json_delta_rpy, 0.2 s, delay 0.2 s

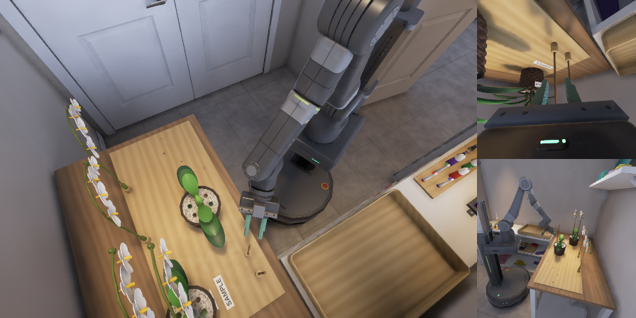R 575 32 150, 65 34 -68, -47 89 0, 32. Base. Camera 708 57 874, -37 -26 -89, -62 79 2

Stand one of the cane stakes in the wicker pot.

{"arm": {"position": {"x": 15.8, "y": 4.4, "z": -5.5}, "rotation": {"roll": 1.0, "pitch": 0.5, "yaw": 0.0}}}
